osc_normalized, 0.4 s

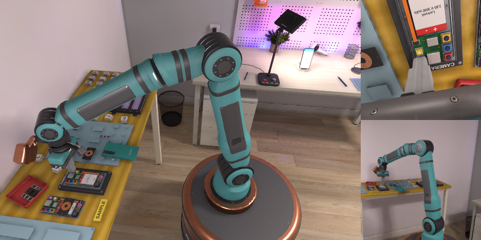R 627 349 37, 0 0 -100, -19 98 0, 0. Camera 64 769 809, 24 -70 -67, -95 -32 0

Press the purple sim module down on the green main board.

[-0.009, -0.012, -0.033, 0.000, 0.000, 0.000, 1.00]
